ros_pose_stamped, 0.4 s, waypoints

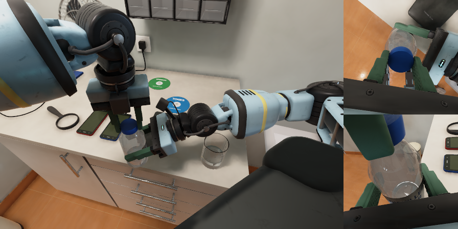R 447 -81 102, 34 88 -34, 93 -36 0, 62. L 441 -90 187, 0 1 -100, -33 -94 -1, 40. Camera 160 -43 472, 63 -37 -69, -51 -86 0
right_pose: {position: {x: 0.4465, y: -0.0805, z: 0.1020}, orientation: {x: -0.675, y: -0.463, z: -0.473, w: 0.327}}
right_gripper: {position: 0.0622}
left_pose: {position: {x: 0.4410, y: -0.0899, z: 0.1872}, orientation: {x: -0.986, y: 0.169, z: 0.001, w: 0.007}}
left_gripper: {position: 0.0400}

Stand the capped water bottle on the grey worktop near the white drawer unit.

right_pose: {position: {x: 0.4457, y: -0.0796, z: 0.1025}, orientation: {x: -0.672, y: -0.467, z: -0.472, w: 0.328}}
right_gripper: {position: 0.0549}
left_pose: {position: {x: 0.4417, y: -0.0904, z: 0.1872}, orientation: {x: -0.951, y: 0.310, z: 0.002, w: 0.005}}
left_gripper: {position: 0.0010}
